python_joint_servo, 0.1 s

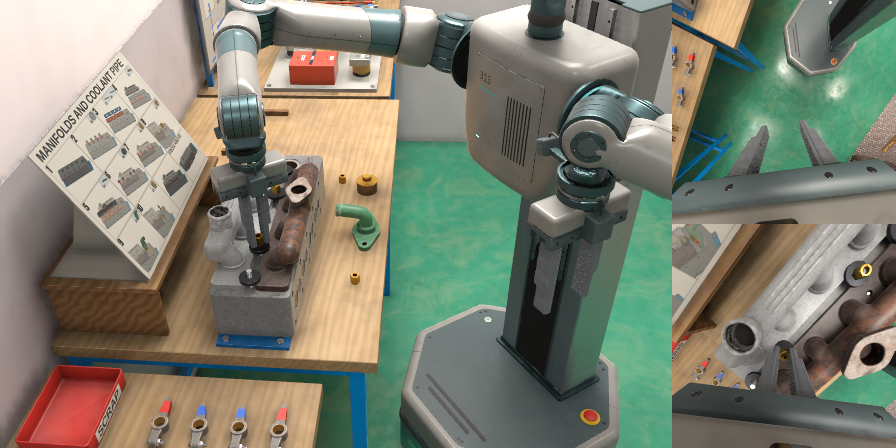R joints 103 28 -103 99 -79 82 161, 609 -108 155, 0 0 -100, -100 3 0, 16. L joints 140 79 -109 134 -63 105 -34, 354 404 288, 0 0 -100, -100 2 0, 58. Torso joints 617. Base. Camera 955 901 970, -36 -71 -60, -88 48 -4
right.servo_j([1.804, 0.481, -1.791, 1.721, -1.384, 1.434, 2.802])
right.gripper.move(0.016)
left.servo_j([2.438, 1.387, -1.909, 2.339, -1.100, 1.828, -0.599])
left.gripper.move(0.058)
torso.move(0.617)
base.move(0.000, 0.000, 0.000)

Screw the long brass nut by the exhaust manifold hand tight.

right.servo_j([1.804, 0.480, -1.791, 1.719, -1.383, 1.436, 2.800])
right.gripper.move(0.031)
